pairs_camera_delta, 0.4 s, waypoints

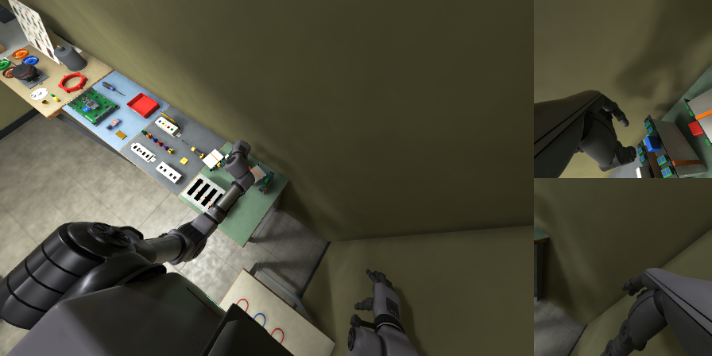R 327 373 594, 0 36 93, 57 -77 30, 96, tips 15 -12 123, 26 105 124, 5 106 125, -16 106 122, -40 102 103. L -139 -128 906, -42 -2 91, -49 84 -21, 20, tips 15 -22 124, 23 -71 126, 5 -43 74, -11 -40 66, -27 -38 59. Base. Camera 1809, 0 -36 -93

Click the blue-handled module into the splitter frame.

R: position x=+0 y=+0 z=+0 | L: position x=-3 y=+2 z=+6 rotation rx=+0.0 ry=+0.4 rz=+0.1 grip=+1 thumb thumb_x=+0 thumb_y=+0 thumb_z=+0 index index_x=+0 index_y=-1 index_z=+0 middle middle_x=+0 middle_y=+0 middle_z=+0 ring ring_x=+0 ring_y=+0 ring_z=+0 little little_x=+0 little_y=+0 little_z=+1
